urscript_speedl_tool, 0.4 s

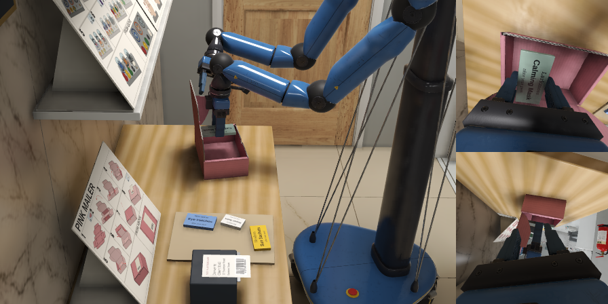R -55 918 1838, -8 57 -82, 91 37 17, 50. L -25 966 1674, -5 100 -1, 18 0 -98, 55. Base. Camera 1061, 0 53 85, 100 -1 0

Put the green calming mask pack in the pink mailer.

speedl(in_tool([0.000, 0.000, 0.000, 0.00, 0.00, 0.00]), a=5) # right
rq_move(121) # right
speedl(in_tool([0.008, -0.001, 0.152, 0.00, 0.00, 0.00]), a=5) # left
rq_move(127) # left
set_base([0.000, 0.000, 0.000])
